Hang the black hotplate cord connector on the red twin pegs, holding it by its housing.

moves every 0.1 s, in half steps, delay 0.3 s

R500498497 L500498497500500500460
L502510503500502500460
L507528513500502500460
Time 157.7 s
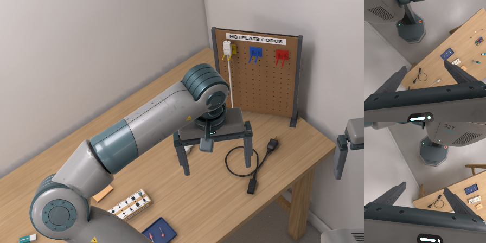C551 R573731389500600500400500493128e656680392 L489721392500600499400500493128e420675348

L513556528500506500468
R502500499 L519582543500508500500e504522546
L522602555500510500500e506526557
L525612559500510500500e508530563
L523616560502510499500e510536569
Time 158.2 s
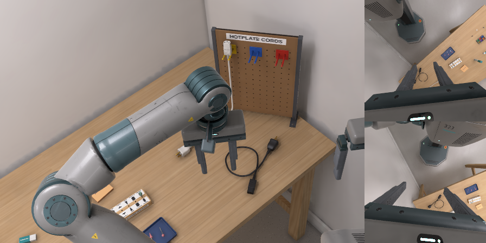C551 R573731389500600500400500493128e656680392 L490728396500600499400500496056e420678353

L525616559502512499500e511540571
L523616560502512499500e514542571
L524616561502512499500e518544573
L524614561503510500500e521546574
L524614561503510500500e524548574
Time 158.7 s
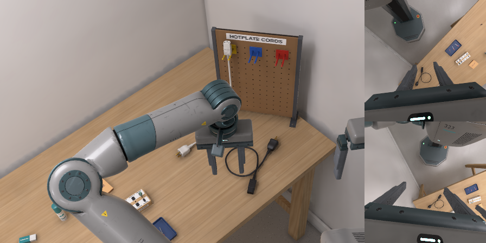C551 R573731389500600500400500493128e656680392 L495753409500600499400500504056e422685367

L524614561502510499500e525552573
L524616561502510499500e527554572
L524616561502512499500e530558572
L523616560503512500500e534562572
L523616562503512500500e535566569
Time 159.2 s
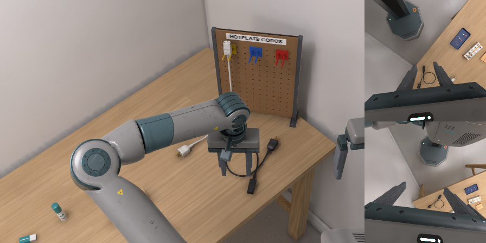C551 R573731389500600500400500493128e656680392 L500778423500600499401500511056e427695382

L523616562502510499500e538568566
L523616562502510499500
L523614562502510499500
L522616561503510500500
L523616562504510499500e547578555
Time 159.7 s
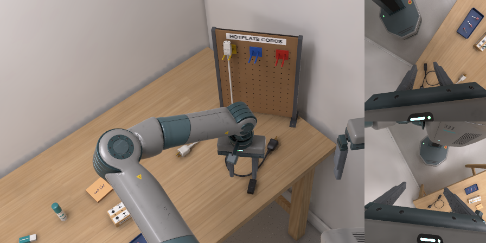C551 R573731389500600500400500493128e656680392 L505806438500600499402500520056e435708397

L523614562504512499500e549578551
L523612562503512498500e552582549
L520600555502510499500
L514582544
L509552530503504500500
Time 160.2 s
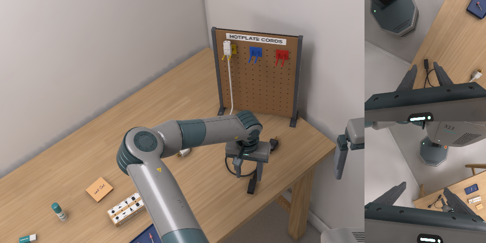C551 R573731389500600500400500493128e656680392 L510830451500600499404500529056e445724408

hold
hold
hold
hold
hold
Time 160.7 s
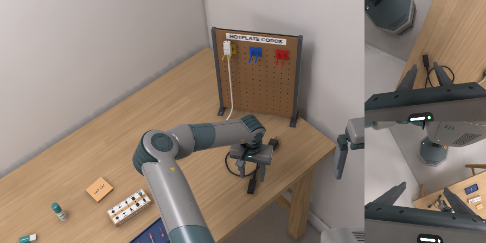C551 R573731389500600500400500493128e656680392 L512839456500600500405500531056e450733412

hold
hold
hold
L499496496
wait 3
L500518500
L498540501
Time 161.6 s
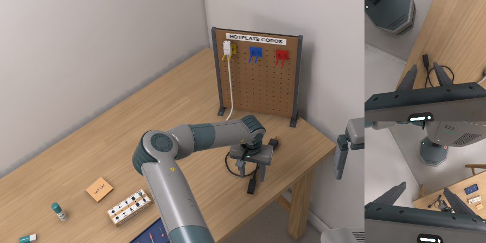C551 R573731389500600500400500493128e656680392 L512839456500600500405500531056e449733412

L497566500500498500500
L496574501
L497570500
L500556500e513538508
L500534500e512524506
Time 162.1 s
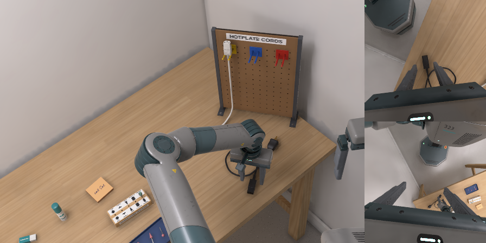C551 R574731389500600500400500493128e656680392 L511848456500600500405500530056e450739413

L500516497e507508503
hold
L500498497502500499460
L499496498500500500460
L499498498500500500460
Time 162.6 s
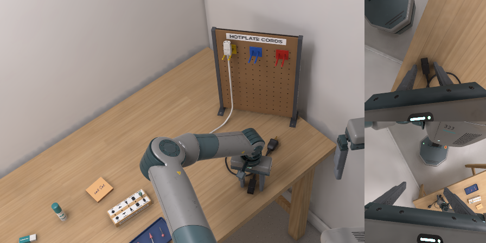C551 R574731389500600500400500493128e656680392 L511856456500600500405500530056e452743414

L499498498500500500477
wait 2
L500476497
L500454497500498500500
L503428500499496496500
L506420501497492492500
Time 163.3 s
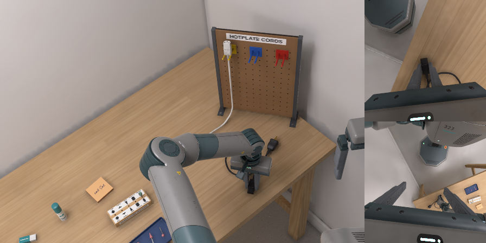C551 R574731389500600500400500493128e656680392 L511856456500600500405500530023e452743414

L511420505494484485500
L516430506492478479500
L521442509492470471500
L524450510489468468500
L524454512491466467500e464512484
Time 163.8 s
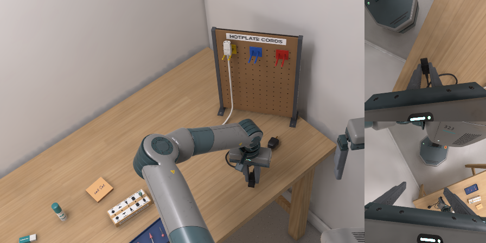C551 R574731389500600500400500493128e656680392 L513842457505600498403506524023e447736412

L525454514490466465500
L525452514490464465500
L525454514490464465500
L525452514491466467500
L525454514491466467500
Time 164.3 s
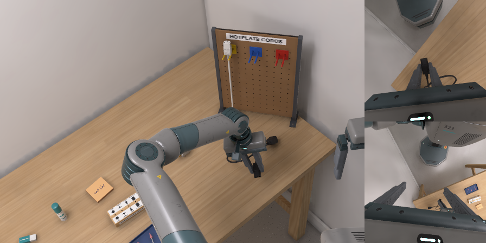C551 R573731389500600500400500493128e657680392 L518831460531595495405531497023e438738408

L524452517490466465500
L524452517490466465500
L524452517490466465500
L524452517490464465500
L524450517490464465500e470518479
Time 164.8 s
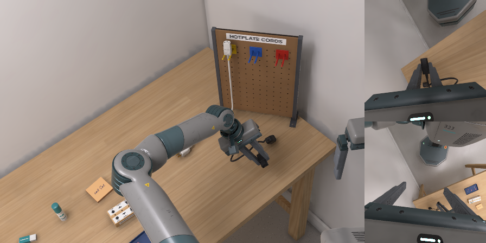C551 R573731389500600500400500493128e657680392 L523821464554584500419552471023e431743403

Re500504503 L523452518490464465500
L521452519491466467500
L521456519491466467500
L522452521491466467500e479516485
L522454521490466465500
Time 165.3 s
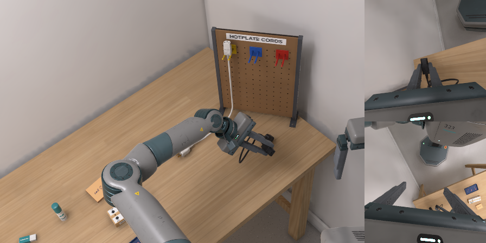C551 R573731389500600500400500493128e657680392 L528812467570570509442565450023e424747399

L522454521490466465500
L520456520490466465500
L520456520491464467500
L520456520491464467500
L521456522491464467500
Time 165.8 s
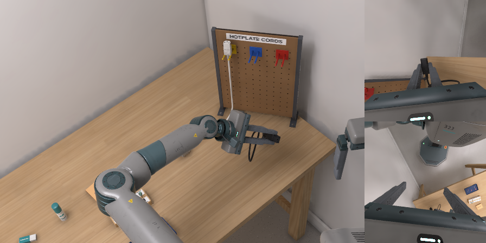C551 R573731389500600500400500493128e657680392 L533802473582551525477571433023e420750395

L519456523490466465500
L518458524490466465500
L516460523490466465500
L516460523491466467500
L516462523489466468500
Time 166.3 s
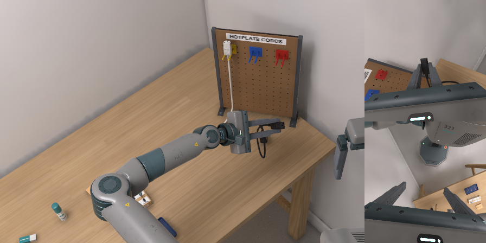C551 R573731389500600500400500493128e656680392 L536794478584535542509567427023e418751394

L516462523489466468500
L516462523491464467500
L516466523491464467500
L514466522491464467500e529514523
L514466522491466467500e533522525
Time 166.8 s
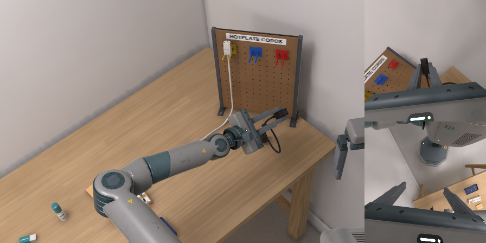C551 R573731389500600500400500493128e656680392 L540786484576518562545554429023e421747396

L514466522490466465500
L514466522490466465500
L511466522488464467500
L511468522489464468500
L511468522489464468500
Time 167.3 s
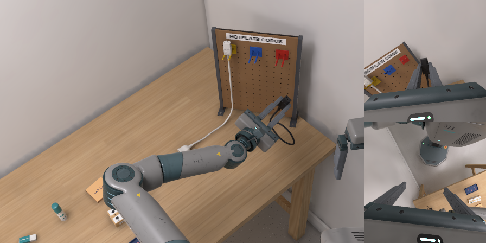C551 R573731389500600500400500493128e657679392 L543779489561506579573534441023e428750401

L512468521491464467500
L511470519491466467500
L508474514492470471500
L505480511495478479500
L502486506496486488500
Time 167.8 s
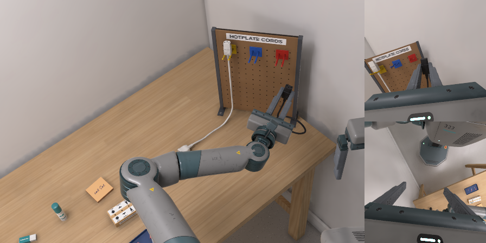C551 R573731389500600500400500493128e657680392 L545774494542501591590512459023e439754408

hold
hold
L499496498502500499500
hold
L500498497
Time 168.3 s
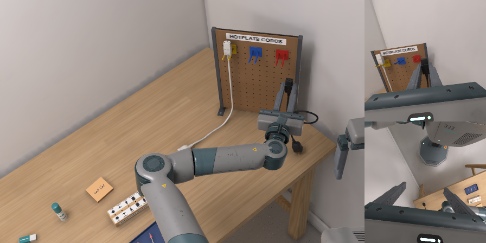C551 R574731389500600500400500493128e657679392 L546771496530501596596500470023e445756411

hold
hold
hold
hold
hold
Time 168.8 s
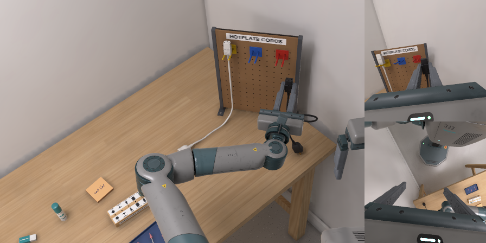C551 R574731389500600500400500493128e657680392 L546771496530500596596500470023e445756411

hold
hold
L489484513
L478470528
L465452550
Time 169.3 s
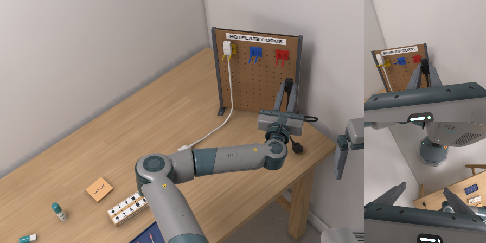C551 R574731389500600500400500493128e657680392 L546771496530500595595500470023e445756411

L460444561
L466450566
L482464564e509472506
L501482563501500502500
L514492564
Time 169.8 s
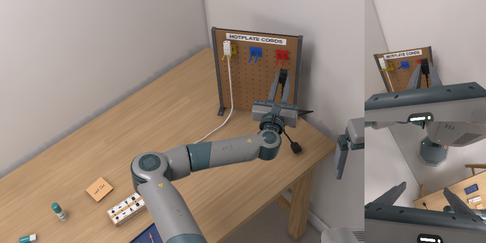C551 R573731389500600500400500493128e657680392 L540763505530500596596500470023e442750410

L518500563
L519502560
L515506548
L511510536
L506516518
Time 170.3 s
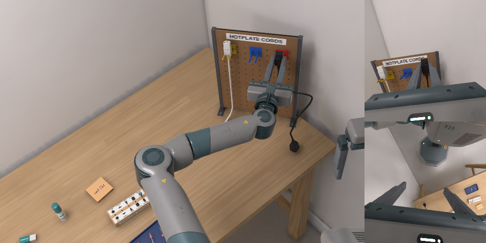C551 R574731389500600500400500493128e656680392 L542761520530500595595500470023e449749413

L503516508
L500512500
L499504498
hold
hold
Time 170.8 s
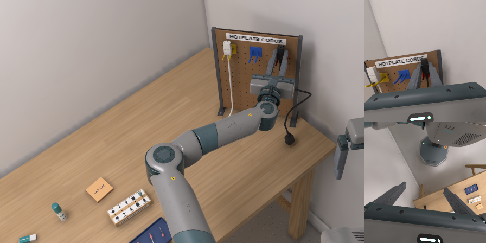C551 R574731389500600500400500493128e656680392 L543764526530500595595500470023e452752415

hold
hold
hold
hold
hold
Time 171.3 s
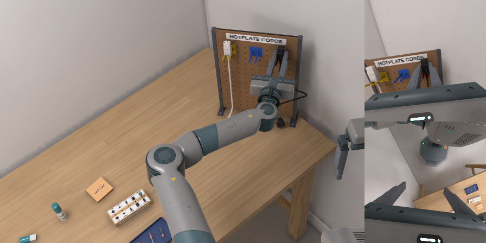C551 R574731389500600500400500493128e657680392 L543764526530499595595500470023e453752415

hold
L499502498500500500533
hold
hold
L499496496
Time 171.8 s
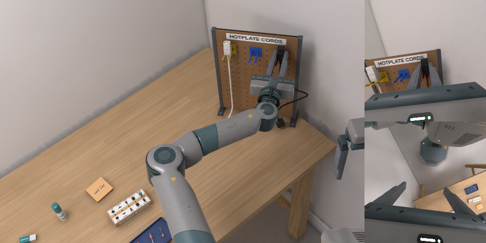C551 R574731389500600500400500493128e657680392 L543764526530499595595500470023e453752415

hold
L494494482
L489492464
L479488434
L472486409
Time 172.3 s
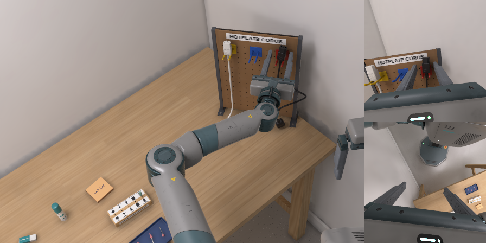C551 R574731389500600500400500493128e657680392 L543764525530500595595500470056e452752415

L466484391e433484469
L465482387
L469484399
L474486420
L485492449
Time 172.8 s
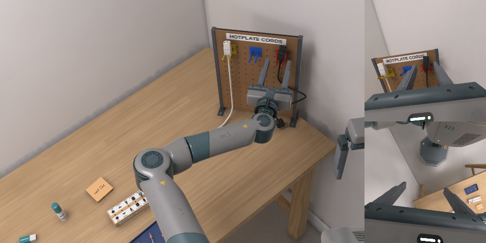C551 R573731389500600500400500493128e657680392 L538762507530500595595500470056e440749409

hold
hold
hold
hold
hold
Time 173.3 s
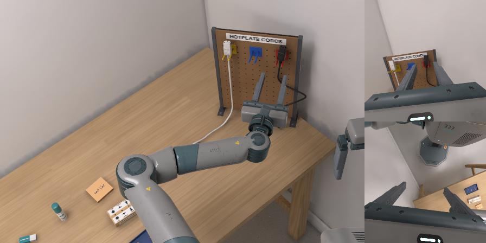C551 R573731389500600500400500493128e657680392 L534761497530500595595500470056e434749406

hold
hold
hold
hold
hold
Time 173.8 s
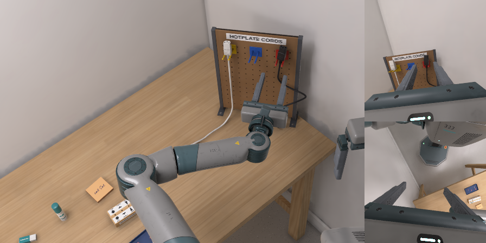C551 R573731389500600500400500493128e657680392 L534761497530500595595500470056e434749406

hold
hold
hold
hold
hold
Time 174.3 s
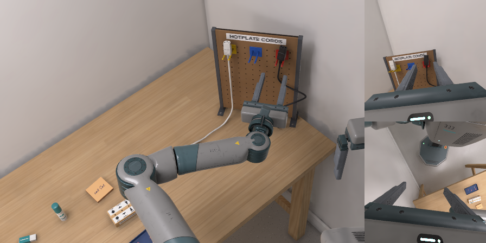C551 R573731389500600500400500493128e657680392 L534761497530500595595500470056e434749406

done
